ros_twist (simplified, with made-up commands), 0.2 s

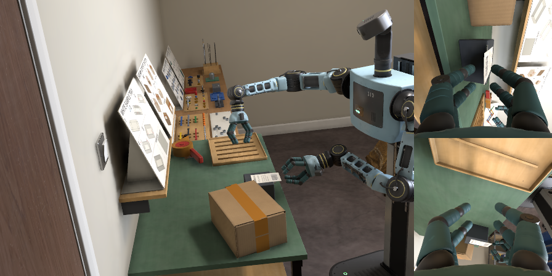R 511 -395 922, 10 36 -93, -99 -3 -12, 40, tips 18 -28 131, 19 28 131, -19 27 131, -19 -28 132. L 443 -59 880, 93 -24 -26, 25 -7 97, 26, tips 19 21 131, 19 -21 131, -19 -21 131, -19 21 131. Base. Camera 1165 1525 1756, -23 -90 -37, -95 29 -11

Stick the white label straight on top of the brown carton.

right_twist: {linear: {x: 0.000, y: 0.000, z: 0.000}, angular: {x: 0.00, y: 0.00, z: 0.00}}
right_gripper: {position: 0.040}
right_thumb: {thumb_x: 0.000, thumb_y: 0.000, thumb_z: 0.000}
right_index: {index_x: 0.000, index_y: 0.000, index_z: 0.000}
right_middle: {middle_x: 0.000, middle_y: 0.000, middle_z: 0.000}
right_ring: {ring_x: 0.000, ring_y: 0.000, ring_z: 0.000}
left_twist: {linear: {x: 0.031, y: -0.007, z: 0.002}, angular: {x: 0.00, y: 0.00, z: 0.00}}
left_gripper: {position: 0.025}
left_thumb: {thumb_x: 0.000, thumb_y: 0.000, thumb_z: 0.000}
left_index: {index_x: 0.000, index_y: 0.007, index_z: 0.000}
left_middle: {middle_x: 0.000, middle_y: 0.000, middle_z: 0.000}
left_ring: {ring_x: 0.000, ring_y: 0.000, ring_z: 0.000}
cmd_vel: {linear: {x: 0.000, y: 0.000}, angular: {z: 0.00}}
